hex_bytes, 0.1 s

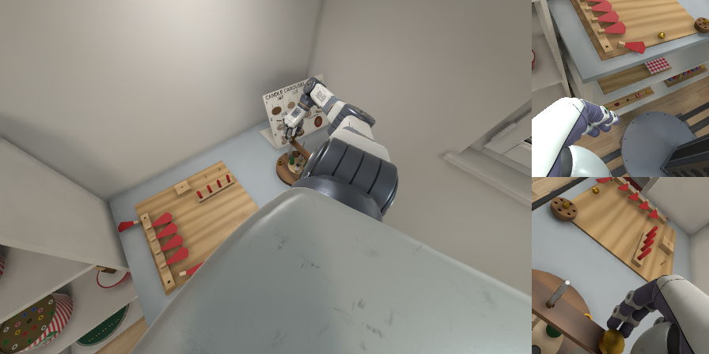R 128 588 649, -1 100 0, -80 0 -60, 23, tips 15 25 124, 24 64 126, 6 63 126, -10 40 66, -22 38 59. L -261 516 -301, 68 74 1, 41 -37 -83, 96, tips 15 12 123, 21 -106 124, 4 -106 125, -13 -107 122, -28 -104 102. Base. Head -58 55. Camera 1522, 0 82 57, 100 0 0

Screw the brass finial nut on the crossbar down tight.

80080080080780899CEDF80780E7FC8008008008008008008008007F3800800800800800800800800800000800800800800800800800800800800800800800800800800800800800800
